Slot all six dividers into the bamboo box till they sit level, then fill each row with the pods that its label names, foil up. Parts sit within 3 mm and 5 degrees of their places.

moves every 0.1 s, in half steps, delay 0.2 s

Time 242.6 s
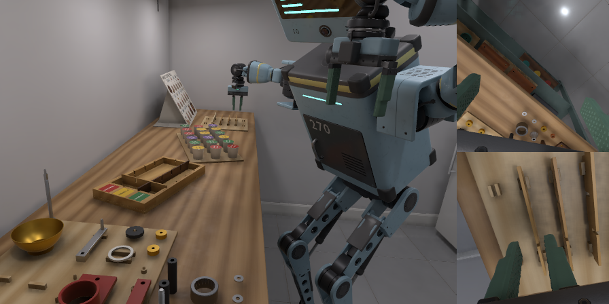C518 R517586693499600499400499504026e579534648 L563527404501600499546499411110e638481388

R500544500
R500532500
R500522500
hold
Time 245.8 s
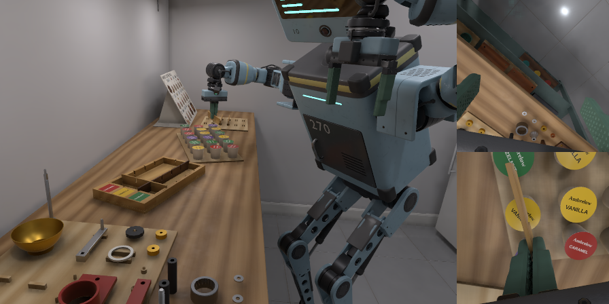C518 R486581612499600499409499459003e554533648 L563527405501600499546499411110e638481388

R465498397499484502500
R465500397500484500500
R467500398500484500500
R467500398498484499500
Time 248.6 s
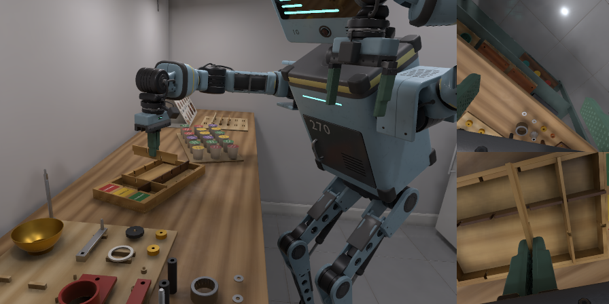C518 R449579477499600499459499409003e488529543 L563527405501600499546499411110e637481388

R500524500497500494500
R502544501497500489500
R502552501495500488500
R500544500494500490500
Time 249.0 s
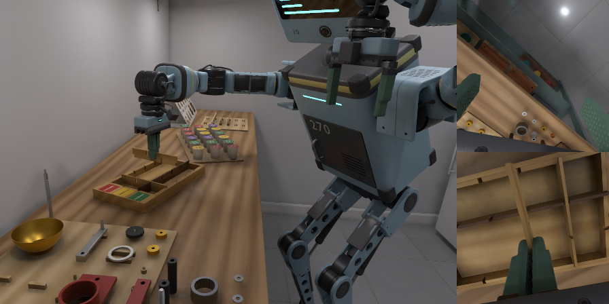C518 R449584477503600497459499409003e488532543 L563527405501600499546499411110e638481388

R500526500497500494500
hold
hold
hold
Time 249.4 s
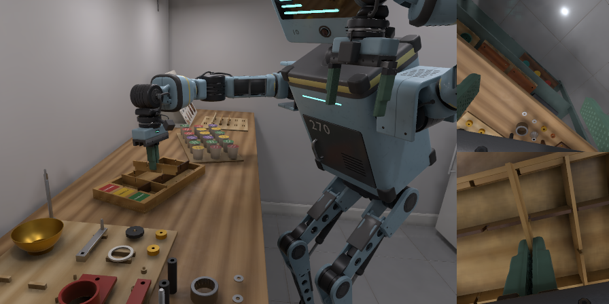C518 R449590477508600494459498409003e488536543 L563527405501600499546499411110e638481388

R500514500
R500526500
R502526501
R500516500
R500510500
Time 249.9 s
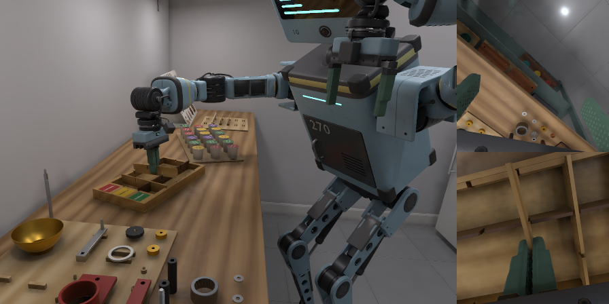C518 R449594477508600495459498409003e488538543 L563527405501600499546499411110e638481388

hold
hold
R499506502500500496500
hold
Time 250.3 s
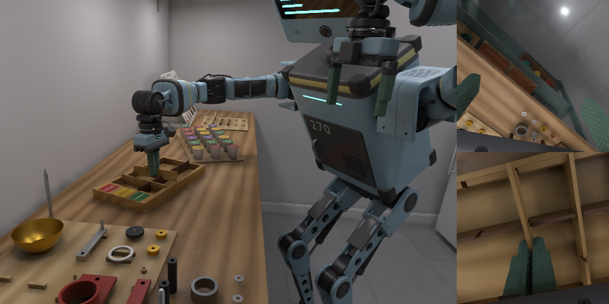C518 R449595477507600495459498409003e488538543 L563527405500600499546499411110e638481388

hold
R502506501
R502506501499502497500
R502506501499504497500
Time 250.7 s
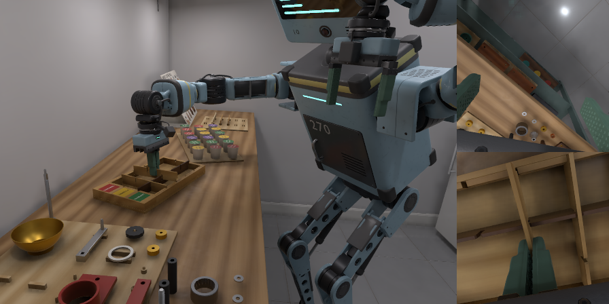C518 R449595477508600495459499409003e488538542 L563527405501600499546499411110e638481388

R501506503499506497500
hold
R501506503499504497500
R501506503499504497500
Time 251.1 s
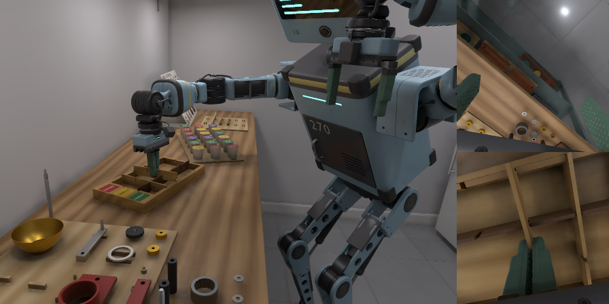C518 R449595477507600495457499410003e488538543 L563527404501600499546499411110e638481388

hold
hold
R502506501500500496500
R503506499500496496500
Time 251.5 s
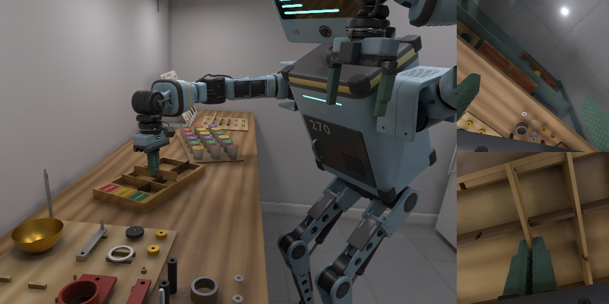C518 R449595477507600495457498410003e488538543 L563527405501600499546499411110e638481388

R503506499499496497500
R503504499499494497500
R501504498497494496500
R501504498497494496500
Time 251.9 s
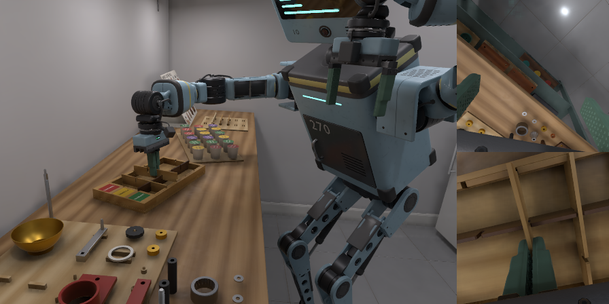C518 R449595477508600495458499409003e488538542 L563527405501600499546499411110e637481388

R501504498499494497500
R501504498499494497500
R501502498500494500500
hold
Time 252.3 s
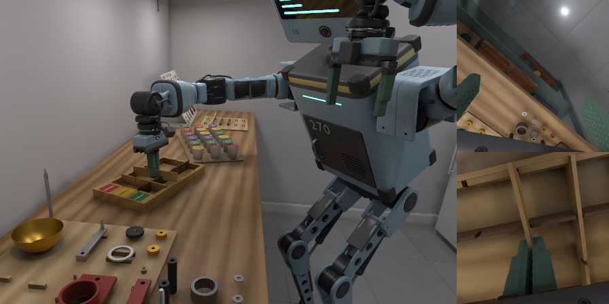C518 R449595476509599495461499408003e489539542 L563527405501600499546499411110e638481388

R501502498500494500500
hold
hold
R497502501499500497500
R496504503497506496500
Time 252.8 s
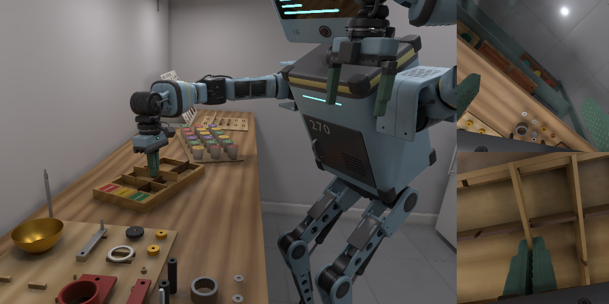C518 R449595476509599495462499408003e489539541 L563527405501600499546499411110e638481388

R494504503
R495502504501502503500
R497506501504502509500
R500508500505500512500
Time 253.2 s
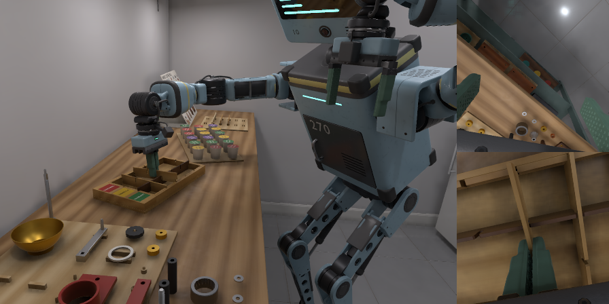C518 R448596477510599494459499409003e489539542 L563527405501600499546499411110e638481388

R501508498505500512500
R500506500505500512500
R500504500
hold
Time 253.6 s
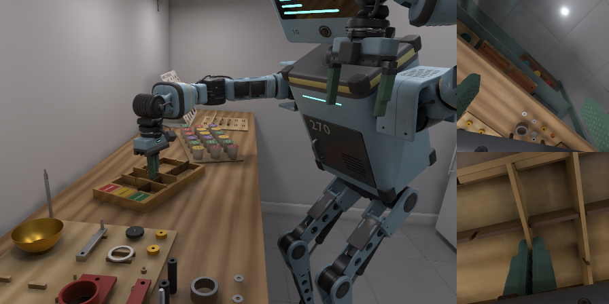C518 R448597477502600498459499409003e488539543 L563527405501600499546499411110e638481388

hold
R503504499502500501500
R503508499501500503500
R503510499
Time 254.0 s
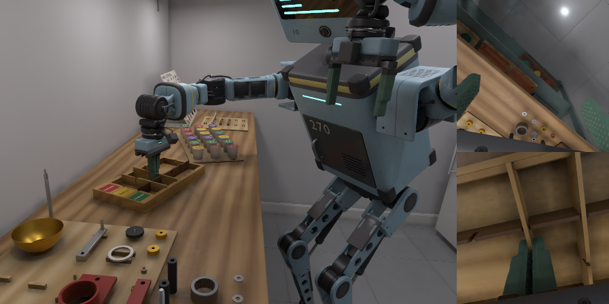C518 R448598477500600499459499409003e488539543 L563527405501600499546499411110e638481388

R503512499
hold
hold
hold
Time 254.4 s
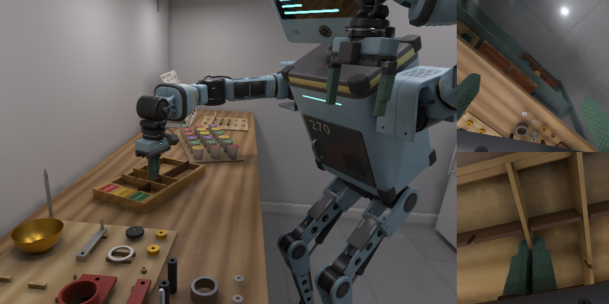C518 R448599477500600498459498409003e488539543 L563527405501600499546499411110e637481388

R500500500500500500500
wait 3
R500500500500500500523
hold
hold
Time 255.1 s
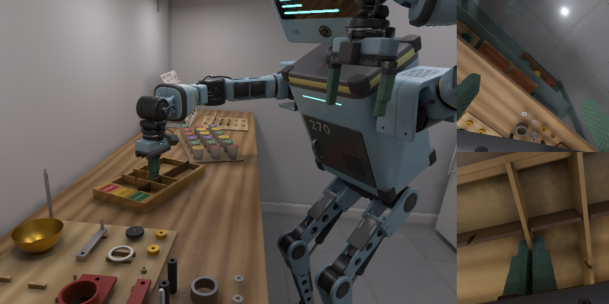C518 R448599477500600498459498409003e488539543 L563527405501600499546499411110e638481388

hold
hold
R501486498502500501500
R503466499
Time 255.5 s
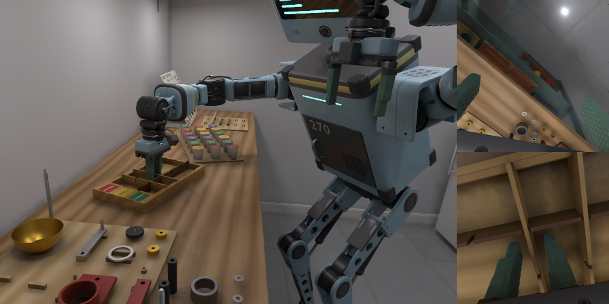C518 R448599477500600498459498409026e488539543 L563527405501600499546499411110e638481388

R504442509502502501500
R506430526500506500500
R512438557499510502500
R521458587500514500500
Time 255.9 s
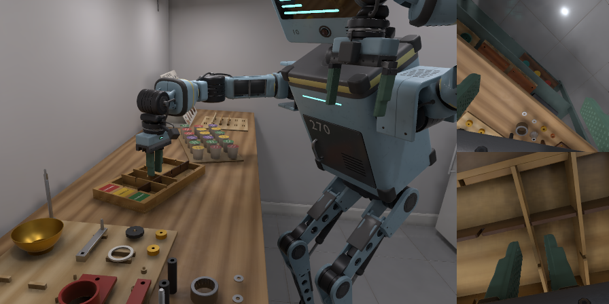C518 R449592477499600499459499409026e488536544 L563527404501600500546499411110e638481388

R524480602500518500500
R527492606500518500500
R528498608501516498500
R529500607499516497500
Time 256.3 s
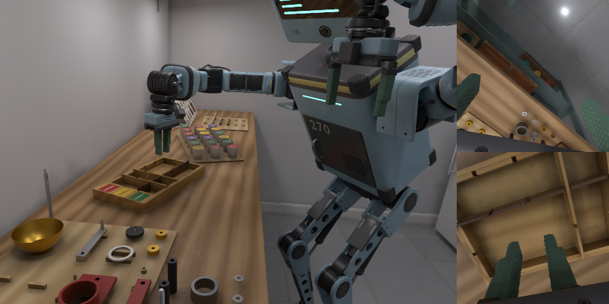C518 R454582497498600499448498414026e485531571 L563527405501600500546499411110e638481388

R528502608499518497500
R529502609501518498500
R529500609501516498500
R528500608500516500500e546494596
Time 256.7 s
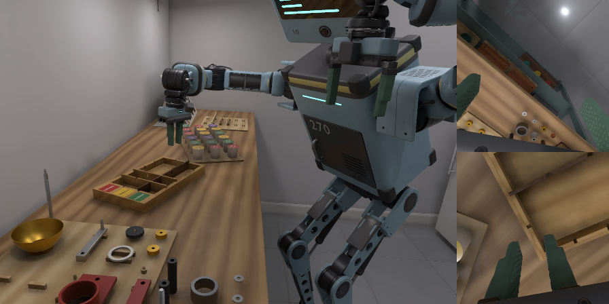C518 R459582517499600499439498421026e488532589 L563527405501600500546499411110e638481388

R528500608500518500500
R528500608501516498500
R529500609501516498500
R529500607501518498500
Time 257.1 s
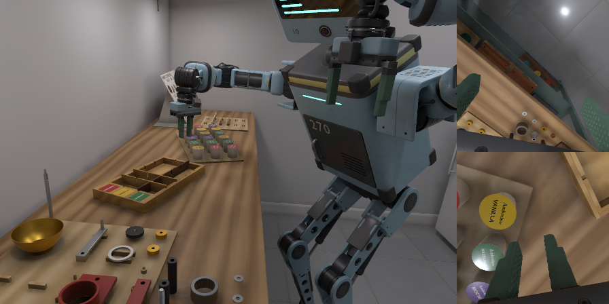C518 R467582544498600499428498430026e502532616 L563527405501600500546499411110e638481388

R529498607501518498500
R528498608501516498500
R529500609500516500500
R529500609500516500500
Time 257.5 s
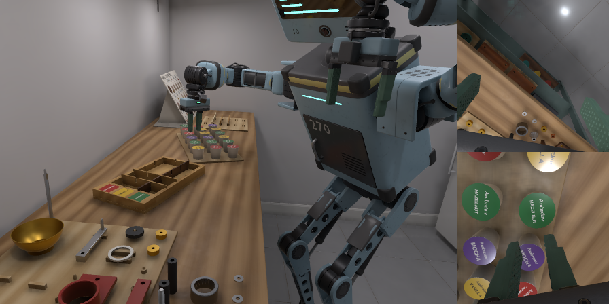C518 R472582564499600499421498439026e514532629 L563527405501600500546499411110e638481388

R529498607501516498500e588500548
R529498607501516498500e585502537
R529498607500518500500e588504532
R530500608500518500500e584506525
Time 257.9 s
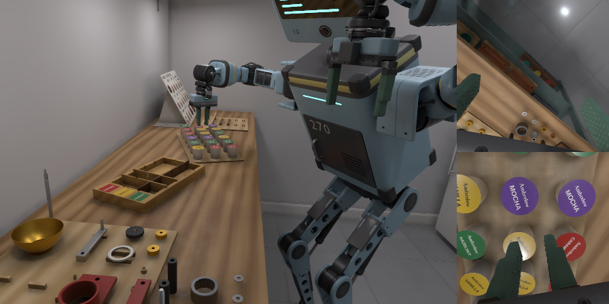C518 R479582591499600498413498450026e539531644 L563527405501600500546499411110e638481388

R530500608501516498500
R530500608501516498500
R529498607503516499500
R529498607502518501500
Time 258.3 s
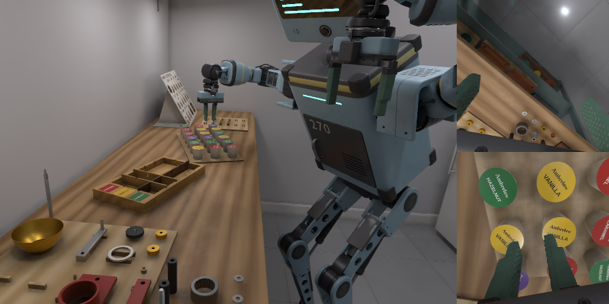C518 R485582611499600498408498460026e553532648 L563527405500600499546499411110e638481388

R530498608500518500500e555502503
R530498608501516498500e543506501
R529500607501516498500e537504499
R529500607500516500500e528500499
